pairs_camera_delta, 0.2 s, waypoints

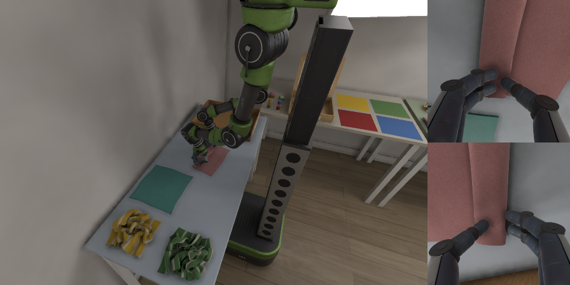R -15 14 1390, -7 73 68, -91 -33 25, 24, tips 0 -22 146, 12 18 146, -12 20 146. L -86 123 1267, -7 72 69, 91 33 -26, 4, tips 0 11 145, 12 -10 146, -12 -10 146. Base. Camera 1760, 0 -75 -66

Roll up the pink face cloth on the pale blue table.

R: position x=+0 y=-2 z=+0 rotation rx=+4.0 ry=-5.3 rz=+7.2 grip=+19 thumb thumb_x=+0 thumb_y=-10 thumb_z=-1 index index_x=+0 index_y=+9 index_z=+0 middle middle_x=+0 middle_y=+8 middle_z=+0 | L: position x=-2 y=-3 z=+0 rotation rx=+3.8 ry=-5.5 rz=+7.1 grip=+35 thumb thumb_x=+0 thumb_y=+19 thumb_z=+1 index index_x=+0 index_y=-17 index_z=+1 middle middle_x=+0 middle_y=-18 middle_z=+1
